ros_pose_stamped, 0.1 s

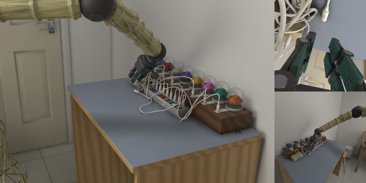R 805 95 85, -25 66 -71, -94 -35 1, 28. Base. Camera 457 -1413 591, 22 91 -35, 97 -23 1
pose: {position: {x: 0.8048, y: 0.0950, z: 0.0851}, orientation: {x: -0.757, y: 0.529, z: 0.316, w: 0.217}}
gripper: {position: 0.0278}
base: {forward: 0.0000, left: 0.0000, turn_left: 0.000}

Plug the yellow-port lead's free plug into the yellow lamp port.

pose: {position: {x: 0.8063, y: 0.0933, z: 0.0749}, orientation: {x: -0.731, y: 0.565, z: 0.306, w: 0.232}}
